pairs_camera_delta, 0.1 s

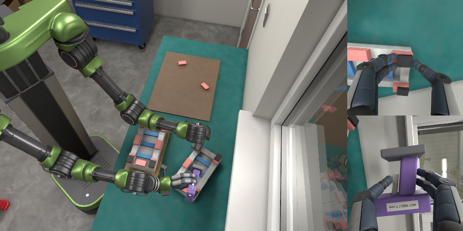R 78 276 1093, 99 -9 6, 0 -54 -84, 47, tips 0 -35 145, 12 31 147, -12 27 147. L 137 151 1352, 0 54 84, 60 -67 43, 31, tips 0 23 146, 12 -25 146, -12 -23 147. Base. Camera 1302, 1 -54 -84

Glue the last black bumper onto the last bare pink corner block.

R: position x=+0 y=+0 z=+0 grip=-15 thumb thumb_x=+0 thumb_y=+6 thumb_z=-1 index index_x=+0 index_y=-3 index_z=+0 middle middle_x=+0 middle_y=-3 middle_z=+0 | L: position x=+0 y=+4 z=+5 grip=-2 thumb thumb_x=+0 thumb_y=-1 thumb_z=+0 index index_x=+0 index_y=+1 index_z=+0 middle middle_x=+0 middle_y=+1 middle_z=-1 | base forward=+0 left=+0 turn_left=+0.0
